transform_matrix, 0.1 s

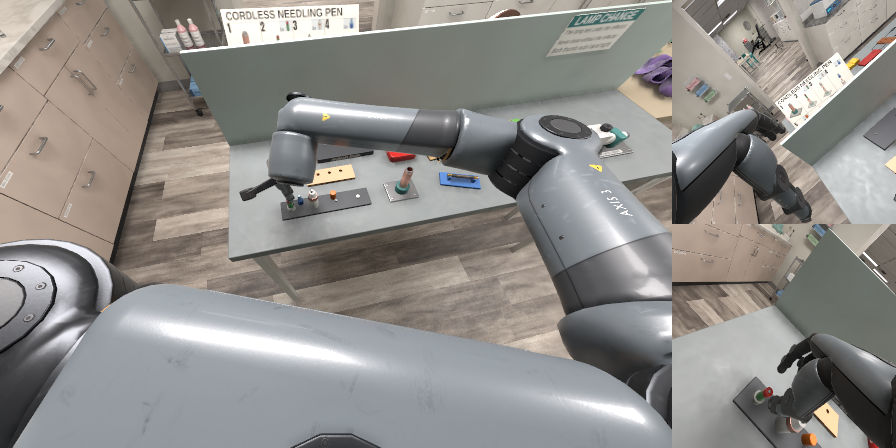R 433 195 91, 1 -1 -100, 82 57 1, 21, tips 17 21 124, 26 72 125, 6 44 75, -13 41 67. L 500 361 452, 0 0 -100, -97 -26 0, 96, tips 17 13 122, 29 -106 123, 6 -107 125, -18 -107 121. Base. Head 10 62. Camera 114 11 552, 47 8 -88, 17 -98 0
right matrix: -0.571 0.821 0.014 0.433 0.821 0.571 -0.007 0.195 -0.013 0.007 -1.000 0.091; gripper: 0.021; thumb: 0.017 0.021 0.124; index: 0.026 0.072 0.125; middle: 0.006 0.044 0.075; ring: -0.013 0.041 0.067
left matrix: 0.261 -0.965 0.004 0.500 -0.965 -0.261 -0.004 0.361 0.005 -0.003 -1.000 0.452; gripper: 0.096; thumb: 0.017 0.013 0.122; index: 0.029 -0.106 0.123; middle: 0.006 -0.107 0.125; ring: -0.018 -0.107 0.121
base: 0.000 0.000 0.000
head: 0.175 1.077

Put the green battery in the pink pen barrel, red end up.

right matrix: -0.571 0.821 0.013 0.434 0.821 0.571 -0.007 0.196 -0.014 0.007 -1.000 0.088; middle: 0.006 0.044 0.074
left matrix: 0.262 -0.965 0.004 0.500 -0.965 -0.262 -0.005 0.362 0.006 -0.003 -1.000 0.452
head: 0.175 1.075
